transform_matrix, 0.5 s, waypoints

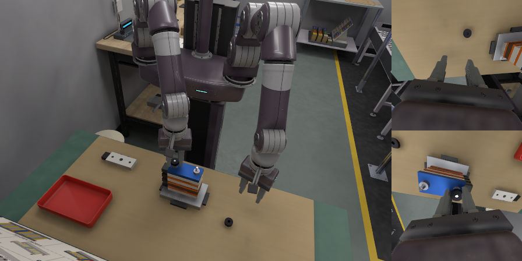R 425 78 167, 0 -1 -100, 39 -92 0, 27. L 439 333 144, 0 0 -100, -28 -96 0, 45. Base. Camera 926 283 784, -72 -21 -66, -32 94 6
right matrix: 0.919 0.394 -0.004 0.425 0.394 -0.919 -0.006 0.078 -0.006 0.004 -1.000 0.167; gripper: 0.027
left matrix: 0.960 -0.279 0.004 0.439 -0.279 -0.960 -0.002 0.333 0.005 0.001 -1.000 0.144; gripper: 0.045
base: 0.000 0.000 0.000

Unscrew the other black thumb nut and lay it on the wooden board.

right matrix: 0.926 0.378 -0.005 0.426 0.378 -0.926 -0.007 0.077 -0.008 0.004 -1.000 0.167; gripper: 0.038
left matrix: 0.928 -0.370 0.046 0.449 -0.371 -0.928 0.021 0.336 0.035 -0.037 -0.999 0.146
